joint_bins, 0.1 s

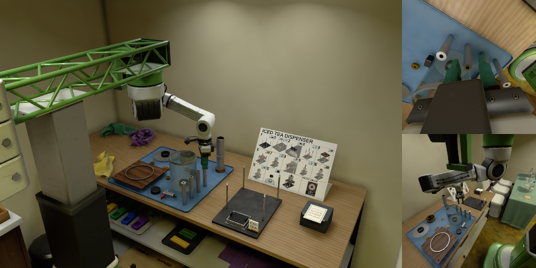R joints -44 83 117 115 -72 -70 -25, 654 -68 174, -2 2 -100, -78 -62 0, 36. Torso joints 610. Base. Camera -685 -869 1073, 77 47 -42, 51 -86 -2

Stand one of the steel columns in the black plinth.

125 129 128 121 125 132 146 97 128 128 128 128
